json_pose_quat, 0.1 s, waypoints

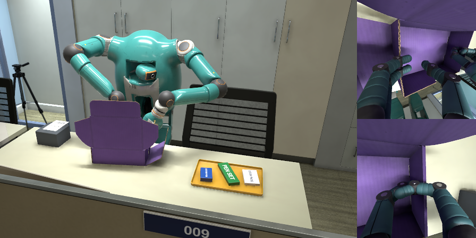R 547 -104 56, 35 -33 -88, 9 -92 38, 0, tips 0 -8 140, 12 -21 100, -12 13 141. L 517 97 85, 9 -48 -87, 6 -87 49, 20, tips 0 19 146, 12 -18 147, -12 -18 147. Base. Camera 1747 441 762, -90 -13 -41, -15 99 2
{"right": {"position": [0.547, -0.104, 0.056], "rotation": [0.183, 0.966, 0.076, 0.167], "gripper": 0.000, "thumb": [0.000, -0.008, 0.140], "index": [0.012, -0.021, 0.100], "middle": [-0.012, 0.013, 0.141]}, "left": {"position": [0.517, 0.097, 0.085], "rotation": [0.250, 0.967, 0.040, 0.038], "gripper": 0.020, "thumb": [0.000, 0.019, 0.146], "index": [0.012, -0.018, 0.147], "middle": [-0.012, -0.018, 0.147]}, "base": [0.000, 0.000, 0.000]}

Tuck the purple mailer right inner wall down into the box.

{"right": {"position": [0.548, -0.108, 0.036], "rotation": [0.185, 0.966, 0.073, 0.164], "thumb": [0.000, 0.012, 0.128], "index": [0.012, -0.023, 0.091], "middle": [-0.012, -0.008, 0.130]}, "left": {"position": [0.516, 0.097, 0.075], "rotation": [0.253, 0.966, 0.042, 0.032], "gripper": 0.026, "index": [0.012, -0.027, 0.149], "middle": [-0.012, -0.023, 0.148]}}
